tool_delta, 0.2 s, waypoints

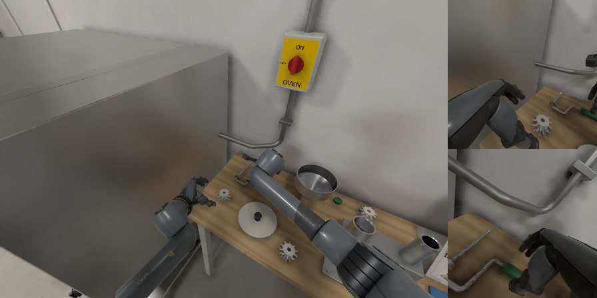R 190 603 556, -4 99 10, 58 -6 81, 57, tips 16 10 124, 27 83 125, 6 83 124, -16 84 121. L -60 570 432, 59 72 37, 41 13 -90, 79, tips 17 1 123, 28 -94 125, 6 -95 125, -13 -40 67. Base. Camera 670, 0 64 77, 100 0 0

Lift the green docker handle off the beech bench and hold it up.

R500501500500500500499t500500499i500499500m500500500r500500500 L500500500500500500501t500500500i500500500m500500500r500500500 B500500500
